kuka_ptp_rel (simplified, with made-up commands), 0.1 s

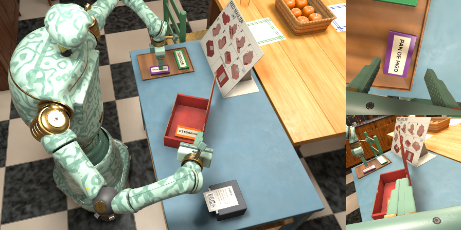R joints 62 40 -24 82 143 -92 -29, 597 -191 272, 15 95 -27, 99 -16 0, 0. L joints 102 81 -102 128 111 -95 90, 386 349 83, 0 -1 -100, 22 -97 1, 74. Torso joints 235. Base. Camera 558 -774 1213, -6 58 -82, 100 9 -1

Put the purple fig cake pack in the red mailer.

L: PTP_REL {A1 -0.08, A2 0.12, A3 -0.03, A4 -0.14, A5 -0.11, A6 0.14, A7 -0.31}
